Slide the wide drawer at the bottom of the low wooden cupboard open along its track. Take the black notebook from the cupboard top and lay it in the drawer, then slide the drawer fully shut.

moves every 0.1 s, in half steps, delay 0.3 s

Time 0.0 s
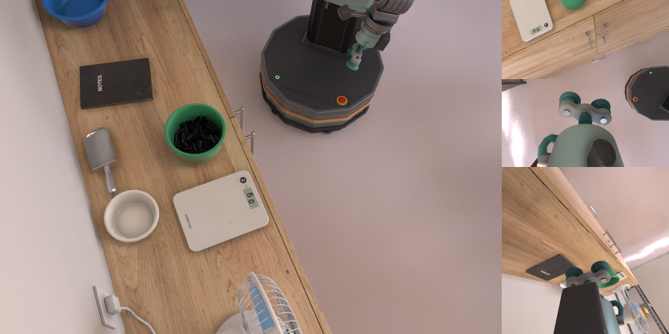C566 R457750506507595469600492496040e464710590 L569737429471594482519524595040e633698495

hold
R492504492499498504500
R478512478497494513500e507494488
R457524459495490524500
R439532440494488534500
R428542429495484538500
R422548424495482538500
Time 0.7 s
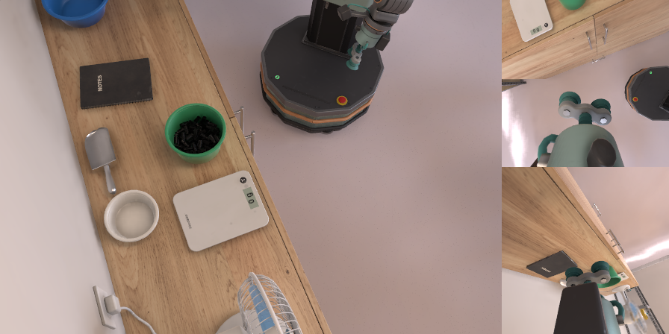C566 R451753501499594467600502501040e465709587 L569737429471594482519524595040e633698495

R421554424496482536500
R423556426496482534500
R426560429497482530500
R431560432500482527500
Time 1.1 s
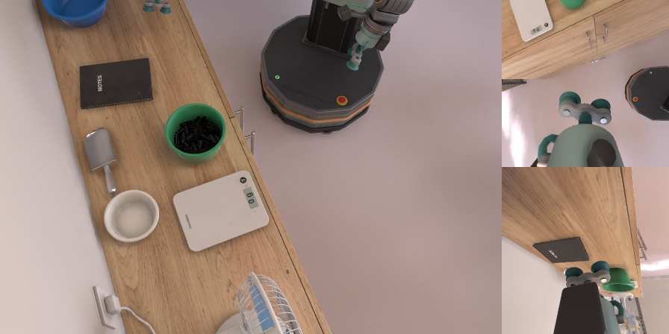C566 R437761487480591464596526512040e465710578 L569737429471594482519524595040e633698495

R442550444501486520500
R458536461499490515500
R476522477498494511500
hold
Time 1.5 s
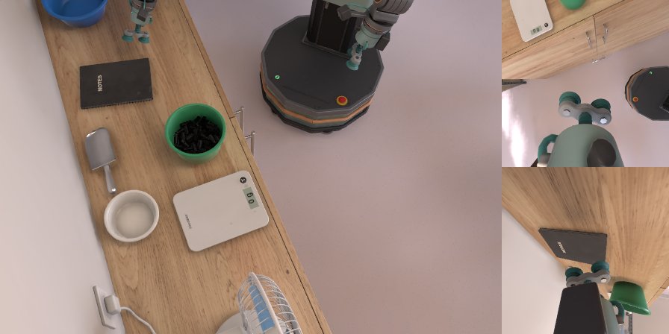C566 R420775470466585460586545525040e464719560 L569737429471594482519524595040e633698496

hold
hold
hold
R497510497505500495500
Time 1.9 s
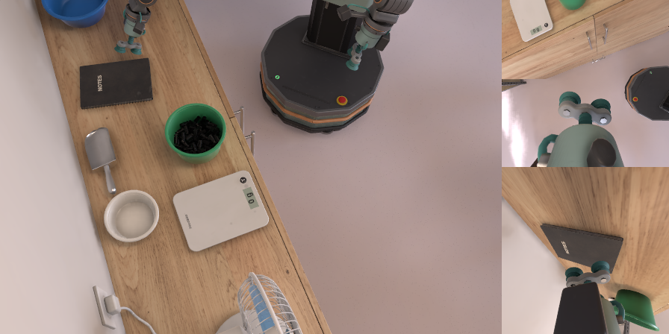C566 R417778467464584459583549527040e463721557 L569737429471594482519524595040e633698495

R496522491514500489500
R492538485522500480500
R490550482527500475500
R487558480527500475500
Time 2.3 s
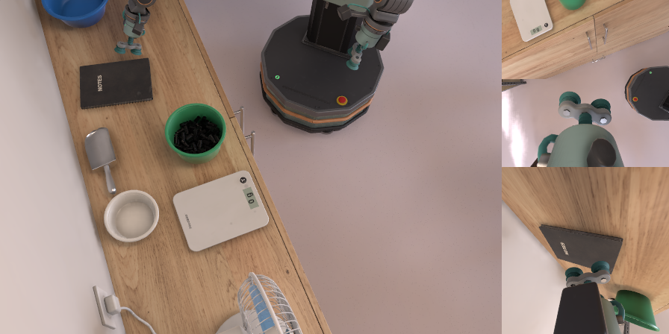C566 R416780467466586461584546528040e464721556 L569737429471594482519524595040e633698495

R489558480524500480460e536590399
R494544483514500489500e521568440
R496528491e505538476
R495522495
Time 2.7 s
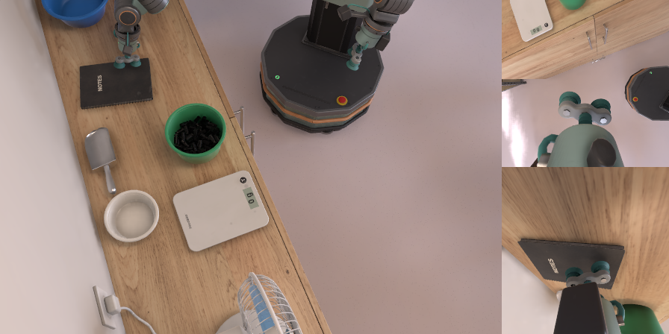C566 R414791463482596479590524535040e470733536 L569737429471594482519524595040e633698495

R495518495
R495518495
hold
hold
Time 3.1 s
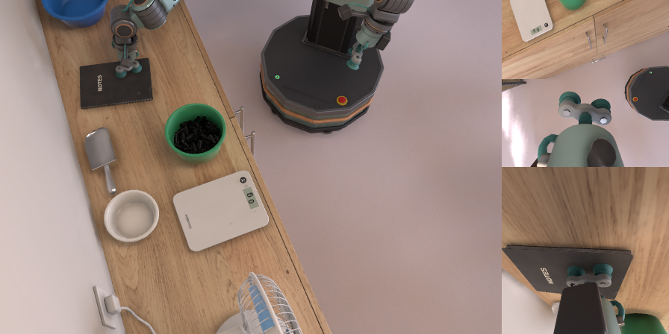C566 R413796461485597483591520536000e473745527 L570737429471594482519524595040e633698495

hold
R500492500497500503500 L487520497499498504500
R505462503495500503500 L479544497498494509500
R509422504489500507500 L475568498498490517500
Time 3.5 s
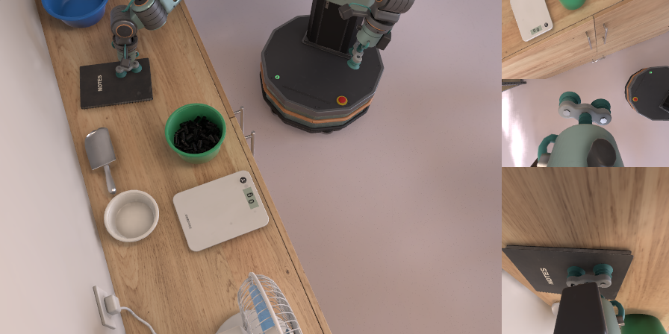C566 R413796461485598483591520536000e473745527 L570737429471594482519524595040e633698495

R518396506486498511500 L469584501495488524500
R539392507487490513500 L461598501494486528500
R560404509489482513500 L457606500495486530500
R584426509491470512500 L455610500495486530500
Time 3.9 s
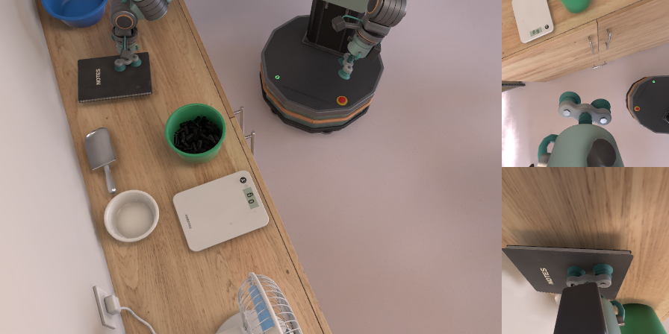C566 R415786462483596479591524535000e473738530 L564748429463591479512527596040e640702489

R605446510493462512500 L455610502497486531500
R615462510495458512500 L455608502497488531500
R619474509496456511500 L457612500497488531500
R619486507498454511500 L457610500500488533500
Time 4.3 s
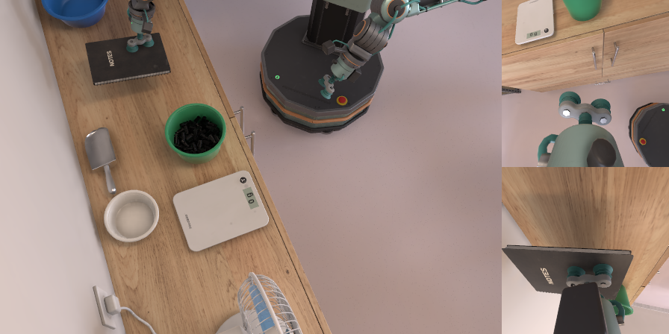C566 R430768464479593470580534549000e475718544 L555771429448580471496531595040e650715476

R619490509498454511500 L455612500500490533500
R619492509498454511500 L455612500499490531500
R619496509498454511500 L457610500500490533500
R621500507496452511500 L457612500500492533500
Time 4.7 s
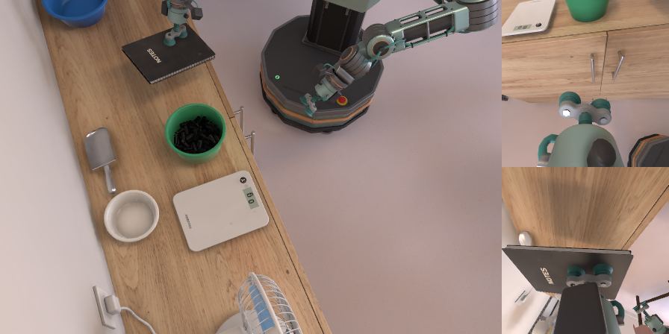C566 R457763466482591463556541572000e478707558 L545795429433566465480529594040e650731465

R621504507497450513500 L457614500501492533500
R621506507497448515500 L455612500501492533500
R619512507496446517500 L455610500500494535500
R610522505496444519500 L455614500502494534500
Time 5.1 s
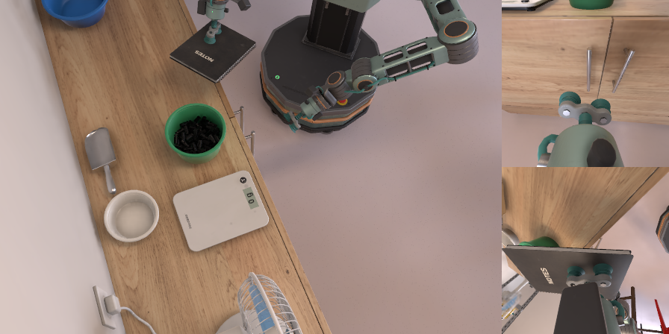C566 R483762468487589457523545586000e483701563 L535819428423549460467522592040e646753457

R593532503496444519500 L457614500501494533500
R566546499499446521500 L457608500501496533500
R540556497501450520500 L461600501501496531500
R521548495499462515500 L469578501500498525500
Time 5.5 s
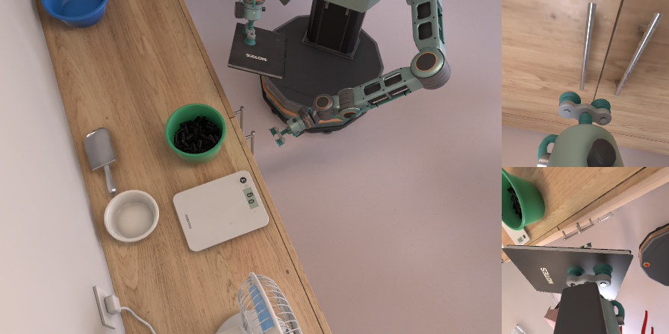C566 R510767469492587452474545585000e492697563 L524846428414528457458509590040e634788455

R514532497500474508500 L478554503500500516500
R508514500499486502500 L488526503500500508500
hold
hold
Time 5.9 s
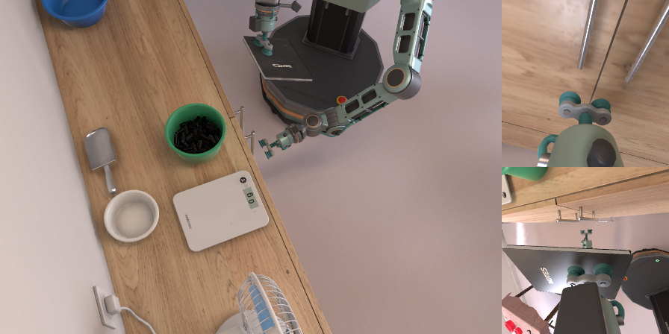C566 R516777468495587451446539575000e494697559 L518863428411514456456501590040e625807462

hold
R500500500497498497500
R500502500 L500504502
R498510500e495514503 L500512500e502514500
R500518500e497524503 L500520500e502522500
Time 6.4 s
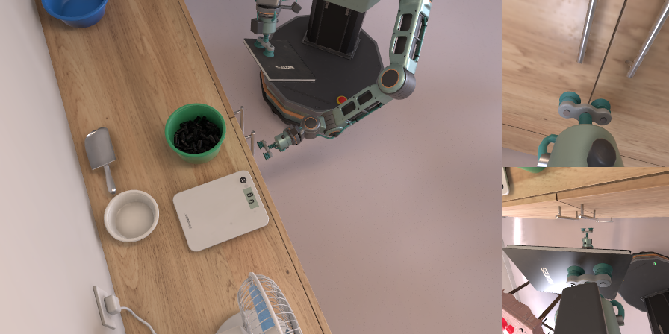C566 R517778468495587450443538573000e494698558 L517865428411512456455500590040e623812464

R500524500e497530503 L500526500e502528500
R500532500e494536501 L500532500e500534500
R500540502e494542499 L500542500e499542502
R500546500e493544497 L500548500e497546505
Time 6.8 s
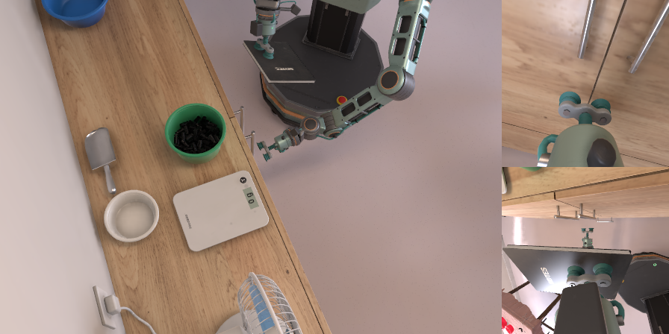C566 R517781468496587450443539572000e494700558 L517867428411512456455500590040e623815464

R500544500e493544497 L500546500e497544503
R500542502e494544499 L500544500e498542500
R500538502e494542501 L500540500e500540500
R500536500e494542501 L500538500e500540500
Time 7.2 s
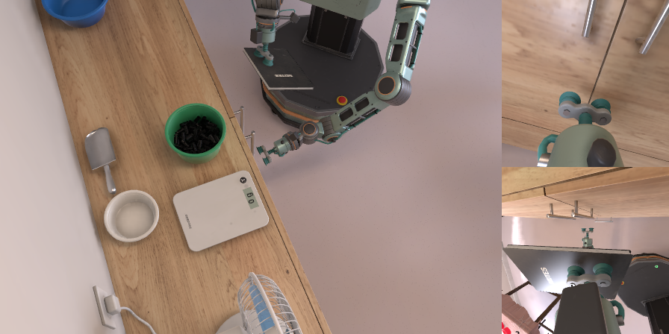C566 R517791468496587450443539572000e494711557 L517878428411512456455500590040e622826465

R500534500e495540503 L500536500e501538498
R500536502e495542503 L500538500e500540500
R499536502e494542501 L500536500e500538500
R498536500e494540501 L500536500e500538500
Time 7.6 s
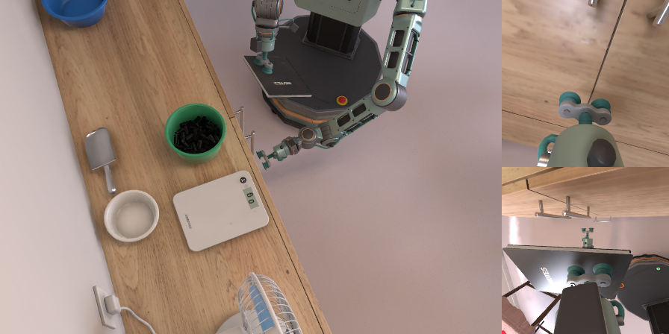C566 R517800468496587450443539572000e494719557 L517887428411512456455500590040e622835465

R500534500e494540501 L500536500e500536500
R500534500e494540501 L500538500e500538500
R500534500e494540501 L500536500e500538500
R500536500e494540501 L500536500e500538500
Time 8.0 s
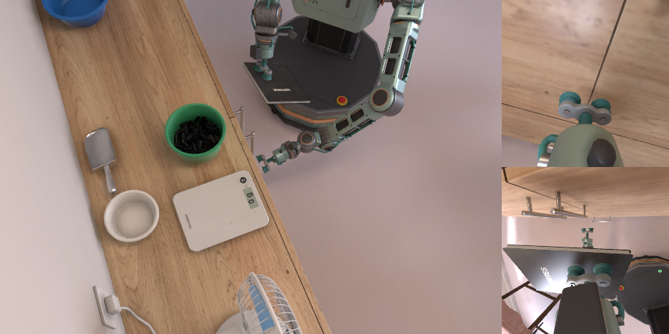C566 R517808468496587450443539572000e494726557 L517894428411512456455500590040e622841465

R500536502e494540501 L500538500e500538500
R500536502e494540501 L500538500e500538500
R500534500e494540501 L500536500e500536500
R500536500e494542501 L500538500e500538500
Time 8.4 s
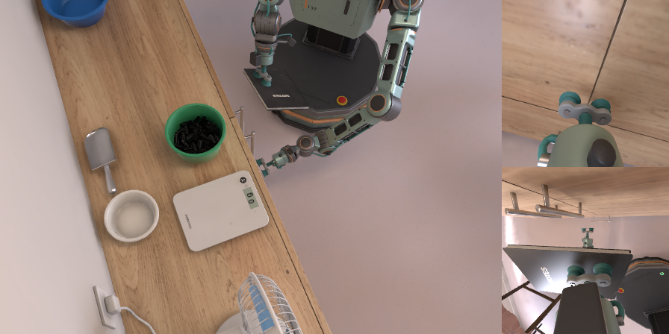C566 R517816468496587450443539572000e494734557 L517902428411512456455500590040e622849465

R500538500e494542501 L500540500e498540500
R500536502e494542501 L500538500e500538500
R500534502e495542503 L500536500e500538498
R500536500e495542503 L500538500e500540498
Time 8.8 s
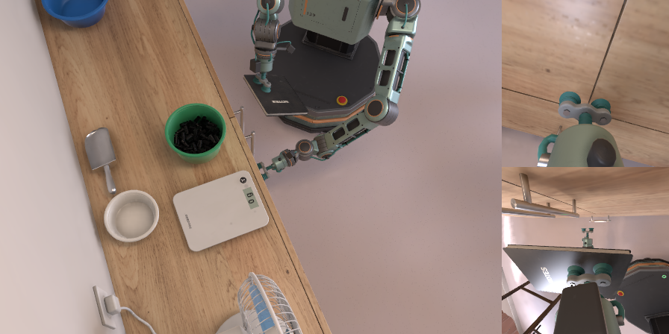C566 R517825468496587450443539572000e494745557 L517912428411512456455500590040e622860465

R500538500e494542501 L500540500e500540500
R500538500e494542501 L500540500e500540500
R500538502e494542501 L500540500e500540500
R500538500e494542501 L500540500e500540500
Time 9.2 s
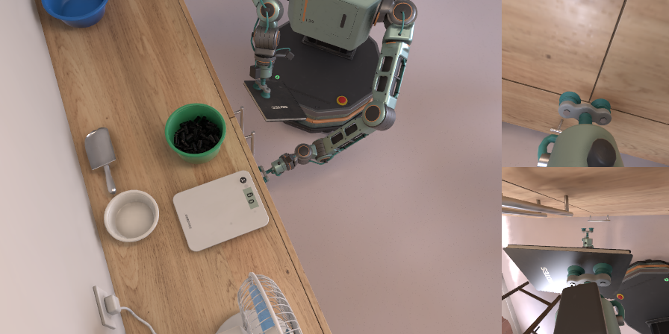C566 R517834468496587450443539572000e494753557 L517920428411512456455500590040e622868465

R500538500e494542501 L500538500e500540500
R500536500e494542501 L500538500e500538500
R500536502e494542501 L502538500e500538500
R500536502e495540503 L500538500e500538500
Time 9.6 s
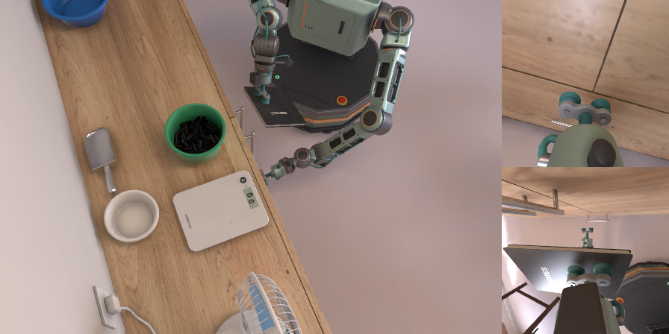C566 R517842468496587450443539572000e494760557 L517928428411512456455500590040e622875465

R500530500e495540505 L500532500e501536498
R500522500e496538507 L500526500e505530495
R500516500e495528505 L500516500e503520495
R500508502e494514501 L500508500
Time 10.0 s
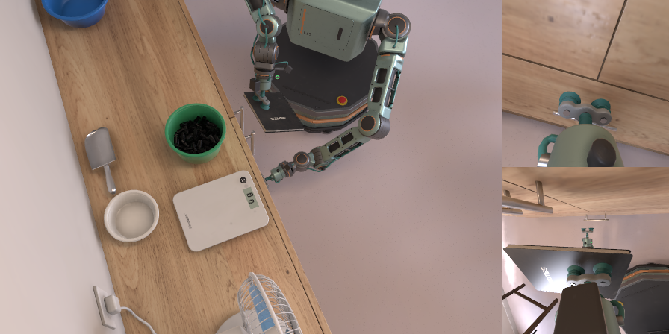C566 R517851468496587450443539572000e494769557 L517937428411512456455500590040e622884465

Re494504499
hold
hold
L489502496
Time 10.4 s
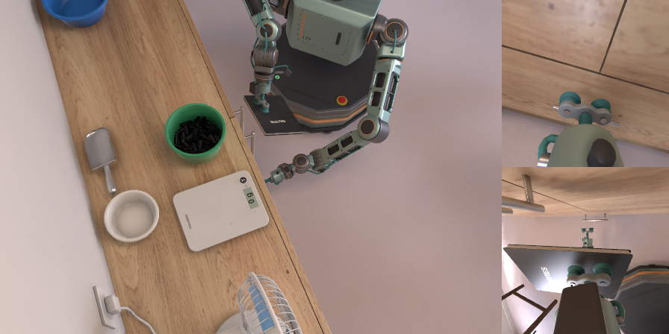C566 R517854468496587450443539572000e494774558 L517941428411512456455500590040e623888464

R500498500 L475500491
L461500484500498500500
L450500479
L445500476
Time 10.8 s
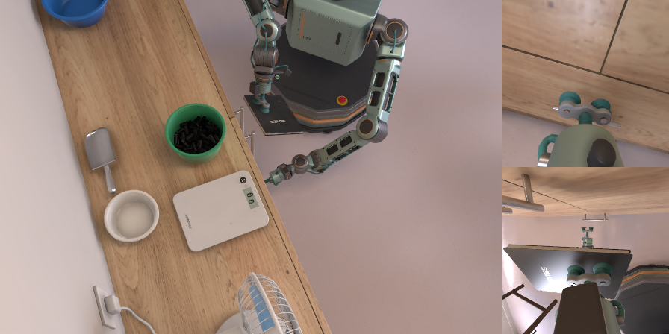C566 R517854468496587450443539572000e494774558 L515941427411512456455500590040e620889465

L445500476500500500460
L457502481
L468504487
L477504489
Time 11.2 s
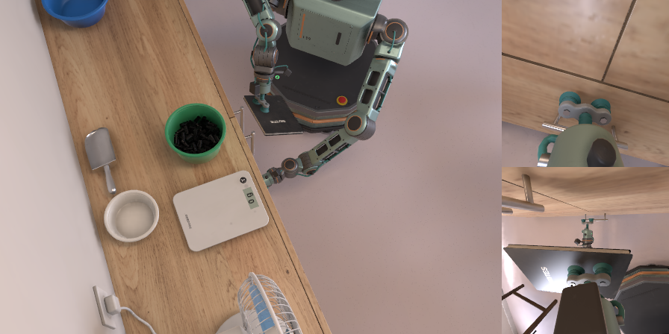C566 R517854468496587450443539572000e494774558 L503941422411512456455500589040e608892471

L484502492
L490500494
hold
hold
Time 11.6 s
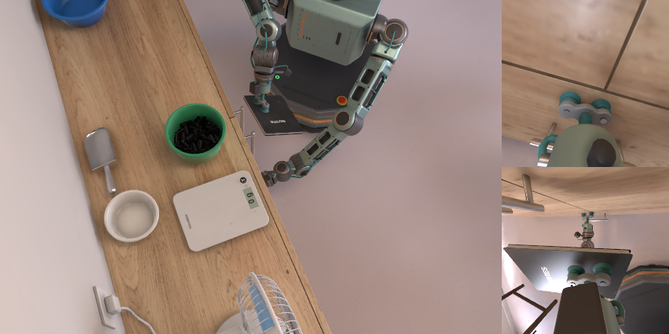C566 R517855468496587450443539572000e494774558 L498942419411512456455500590000e600895477

hold
L509496504
L523496509
L543496519
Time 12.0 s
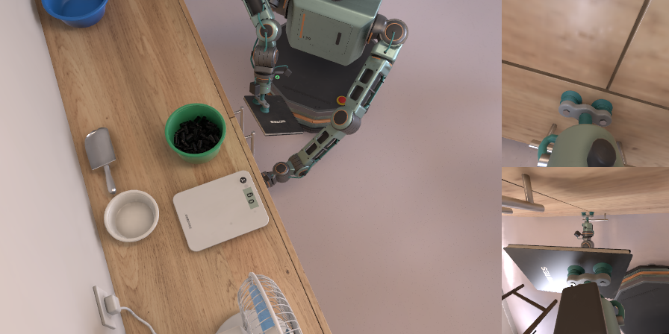C566 R517855468496587450443539572000e494774558 L497942419411512456455500589000e599895478

R502500501499498496500 L562496527
R502514500501498496500 L580496533
R501532496505498495500 L589496537
R502558491508498492500 L589496537
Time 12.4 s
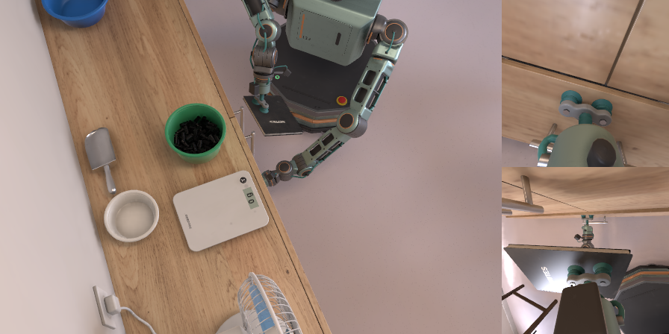C566 R516855468496587451443539572000e493774558 L504942422411512455455500589000e609892471

R499580488514498489500 L589496537
R497594486515496486500 L587498537
R501598485515496486500 L589498537
R501604485518496488500 L589498539
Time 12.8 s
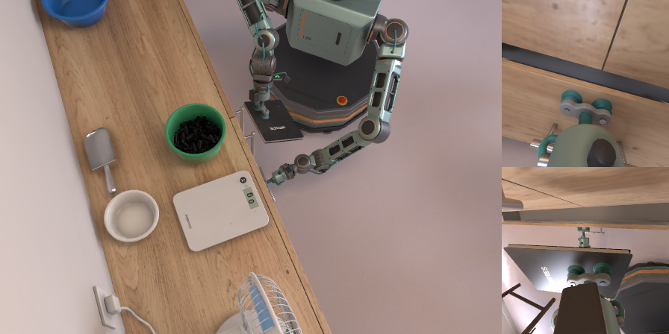C566 R517868466501591458444535575000e492780549 L524942430412512454454501589000e628888463

R501604485518496488500 L591498538
R500602484517498486500 L589498539
R498602484517498486500 L584498536
R501596485515496486500 L573498532
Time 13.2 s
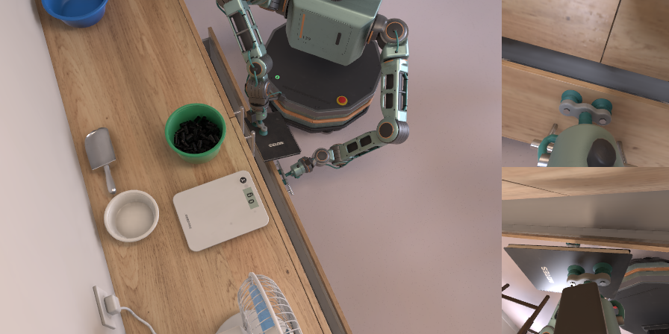C566 R517891462509595472444528578000e489793534 L543942438412512454454502589000e644885461

R499586488514498489500 L562498527
R500566490510498489500 L546498522
R501542494506498492500 L532498515
R500518498 L519498510
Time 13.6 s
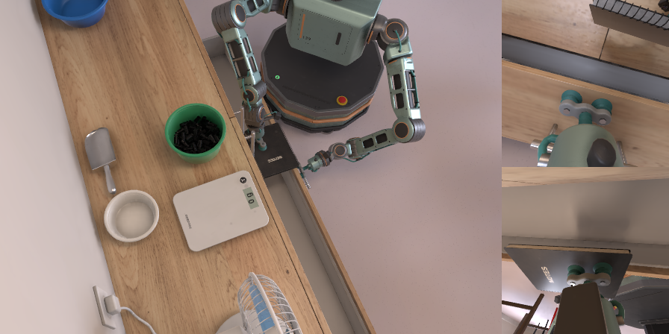C566 R517913458517597486445522581000e489810522 L559942444412512455454502589000e657884462

R500504500
hold
R500496500
hold
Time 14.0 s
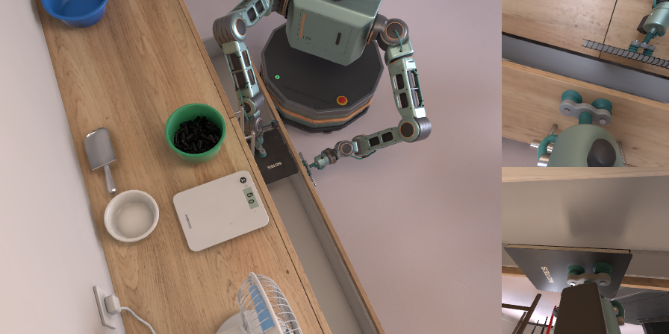C566 R517919457520597489445520581000e489815519 L563942446412512455455501589000e660884463

R500496500499502496500
R500506500
R500524500
R500548500
R500572500
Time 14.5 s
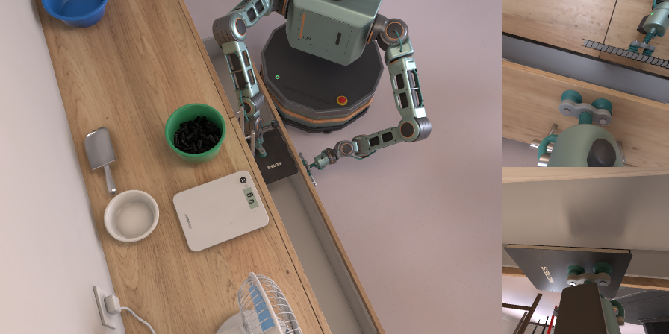C566 R517920457520597490446520582000e489816519 L563942446412512455455501589000e660884463

R500590500
R500600502
R500606502
R499606502
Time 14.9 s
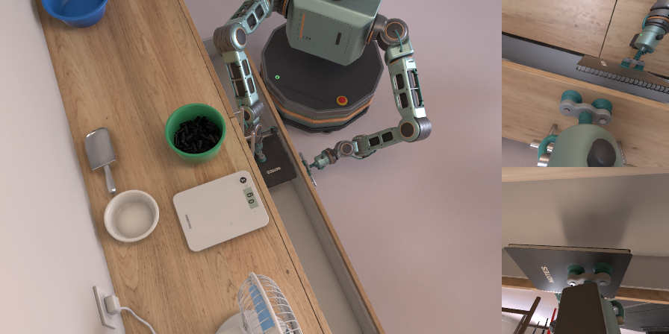C566 R517935457520597490446520582000e489827514 L563942446412512455455501589000e660884463

R500602502
R500594502
R500576500
R500554500
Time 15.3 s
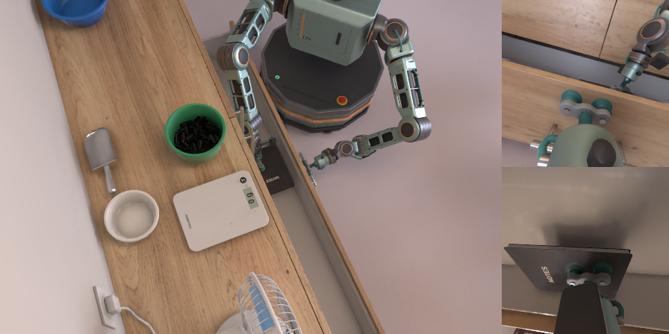C566 R516956457520597490446520582000e491841511 L563942446412512455455501589000e660884463

R500534500
R500522500
R498512500
hold
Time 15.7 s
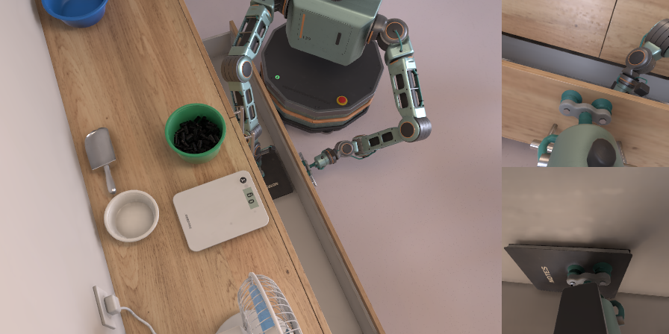C566 R517972457520597490446520582000e495859509 L563942446412512455455501589000e660884463

R499504502
hold
hold
R499506502502500500530
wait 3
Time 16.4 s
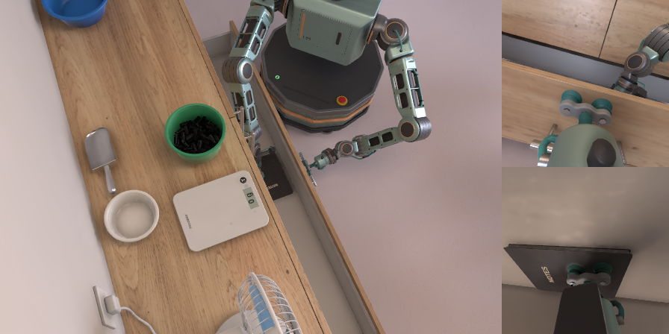C566 R517973457520597488446521581000e495860509 L563942446411511455455501589000e660884463

hold
hold
R500490500
R500474500
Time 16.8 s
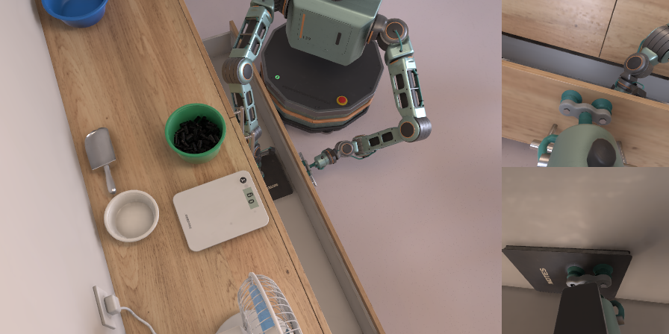C566 R516974457520597489446520582040e495860509 L563942446411511455455501589000e660884463

R500450500
R500426500e479438505
R500408498
R501398498499500502500
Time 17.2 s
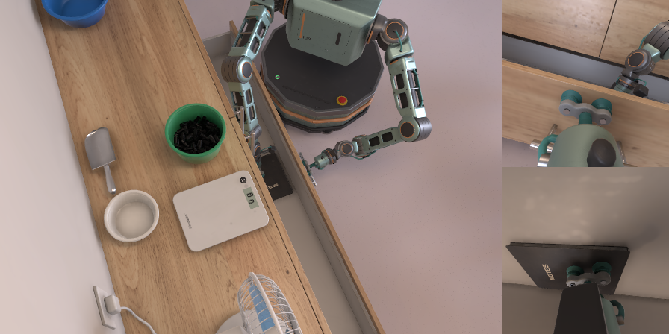C566 R516968457520597489446520581040e493855509 L563942446411511455455501589000e660884463

R505394497495500503500 L498498500
R509394494489500505500 L487498497
R514394490479502509500 L466498487
R520398487470504513500 L441498477
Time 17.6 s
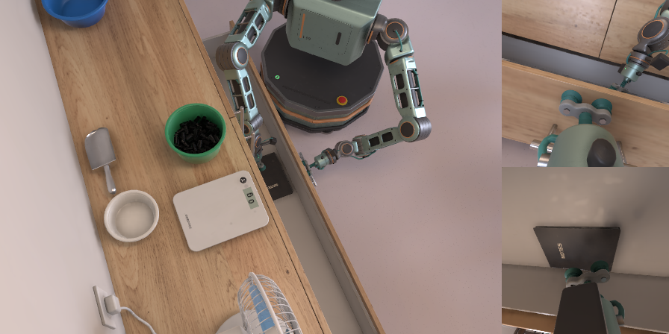C566 R517947457519597487446522581040e490837512 L563942446411511455455501589000e660883463

R523402482465506516500 L412498465
R525412482463506517500 L398498460
R523428484468504514500 L394498459
R518446488476502510500 L396498461
